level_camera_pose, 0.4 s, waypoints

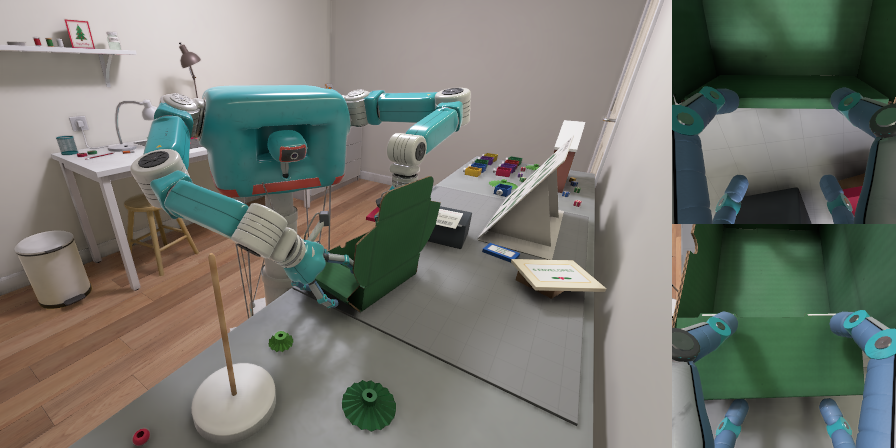R -5 394 571, 52 72 45, 13 45 -88, 92, tips 0 -53 123, 52 0 123, 0 53 123, -52 0 123. L 173 381 760, 4 100 1, -100 4 0, 92, tips 0 53 123, 51 0 123, 0 -53 123, -53 0 123. Base. Camera 464, 1 43 90, 100 -2 0
R499598393552572545513545412092t500500500i500500500m500500500r500500500 L543595440504600501400504500092t500500500i500500500m500500500r500500500 B500500500

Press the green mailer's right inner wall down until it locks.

R499599393553570547514548413091i501500500 L544597440504600504400504501092i504500502 B500500499
